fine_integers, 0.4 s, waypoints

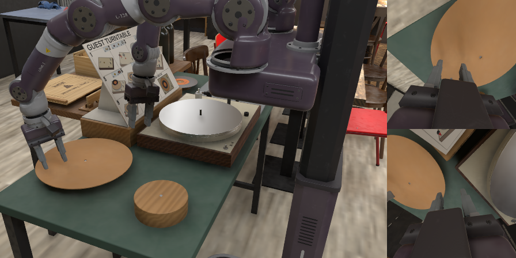R 399 42 118, 8 11 -99, -57 -81 -13, 44. L 553 261 67, -9 -11 -99, -57 -81 14, 43. Base. Camera -117 905 608, 32 -83 -46, -93 -37 2
39930,4192,11796,-28747,9095,-656,4359,55277,26099,6667,28688,-9124,-883,4276,0,0,0

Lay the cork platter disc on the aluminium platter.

39865,4165,11887,-28736,9096,-669,4359,55202,26045,6747,28705,-9129,-874,4276,4130,2697,2
